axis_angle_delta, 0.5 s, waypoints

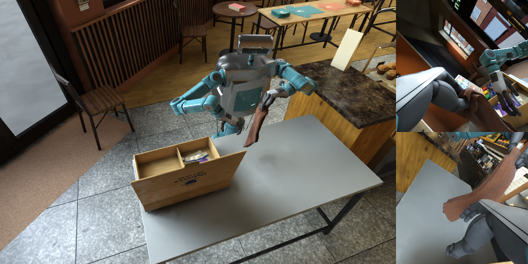R 472 -284 207, 2 4 -100, 53 85 5, 72, tips 15 4 125, 21 90 125, 4 91 126. L 547 -156 397, 8 -57 -82, -12 81 -57, 2, tips 13 -34 125, 17 -51 125, 5 -51 126. Base. Camera 1339 -750 1162, -68 21 -70, 31 95 -2

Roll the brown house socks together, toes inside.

right position: 0.0 0.0 0.0; gripper: 7.2; thumb: 0.0 0.0 0.0; index: 0.0 0.0 0.0; middle: 0.0 0.0 0.0
left position: -1.5 -0.6 -2.2; rotation: 0.15 0.06 0.99 15.0; gripper: 0.0; thumb: 0.4 -2.4 -0.9; index: 0.2 1.5 -0.7; middle: 0.0 0.7 -0.4
base: 0.0 0.0 0.0
